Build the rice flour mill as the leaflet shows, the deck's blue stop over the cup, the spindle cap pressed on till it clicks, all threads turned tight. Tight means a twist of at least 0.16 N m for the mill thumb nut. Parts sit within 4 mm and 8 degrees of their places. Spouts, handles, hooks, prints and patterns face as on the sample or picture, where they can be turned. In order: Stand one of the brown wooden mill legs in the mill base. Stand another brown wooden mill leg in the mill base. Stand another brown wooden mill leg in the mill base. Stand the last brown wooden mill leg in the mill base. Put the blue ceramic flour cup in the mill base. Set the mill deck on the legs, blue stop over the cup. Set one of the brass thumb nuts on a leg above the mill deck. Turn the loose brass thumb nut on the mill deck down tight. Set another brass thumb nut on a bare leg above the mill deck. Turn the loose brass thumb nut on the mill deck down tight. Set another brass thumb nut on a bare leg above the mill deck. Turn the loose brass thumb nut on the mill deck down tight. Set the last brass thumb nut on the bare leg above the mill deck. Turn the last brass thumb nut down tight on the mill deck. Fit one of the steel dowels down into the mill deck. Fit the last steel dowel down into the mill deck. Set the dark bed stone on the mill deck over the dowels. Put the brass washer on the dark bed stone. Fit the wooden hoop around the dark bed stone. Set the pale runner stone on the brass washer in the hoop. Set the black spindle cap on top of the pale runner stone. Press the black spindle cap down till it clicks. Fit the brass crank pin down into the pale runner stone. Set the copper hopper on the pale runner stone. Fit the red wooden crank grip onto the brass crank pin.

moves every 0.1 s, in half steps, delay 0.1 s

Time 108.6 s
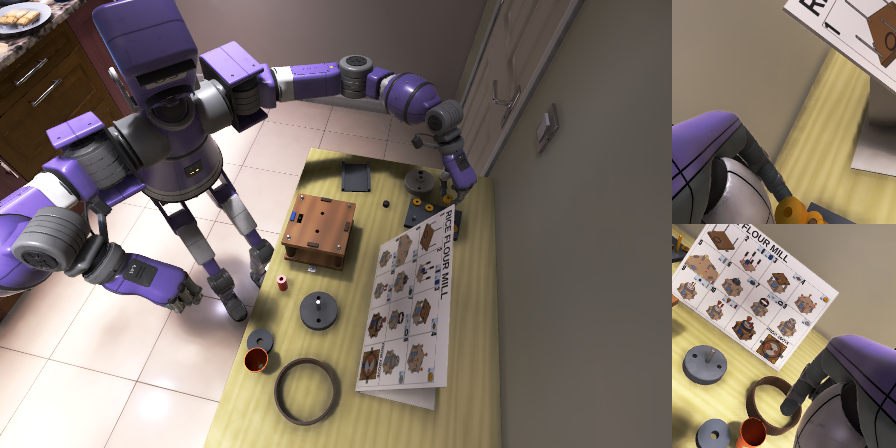C557 R433658311500600500598500482028t515517624i515576625m506544574r490540566e341639316 L581694398501600500442500582010t515471624i515437625m506455563r489457556e518655473

L426440467e497478508
L412462463e497488512
L405484458
L401502458
L400496455
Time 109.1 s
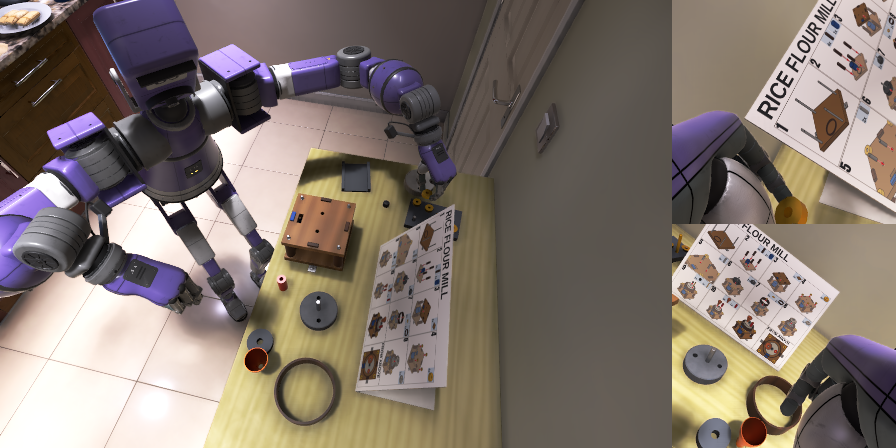C557 R433658311500600500598500482028t515517624i515576625m506544574r490540566e341640316 L558680388501600500442500582010t515471624i515438625m506455563r489457555e517650475

L397502455501500503500
L400500455
L402508456
L404524457e508498467
L410538462e507502464
